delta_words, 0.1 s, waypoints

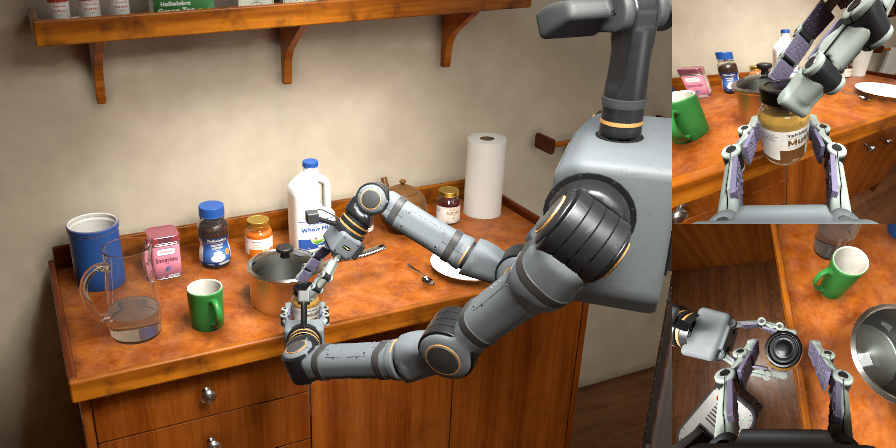R -69 776 1451, -60 78 -14, -23 0 97, 68. L -73 835 1448, -2 9 100, 100 0 2, 58. Camera 925, 0 40 92, 100 1 0

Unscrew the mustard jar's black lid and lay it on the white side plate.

R right 1 near 1 tipaway 0 L up 1 tipaway 0 close 9
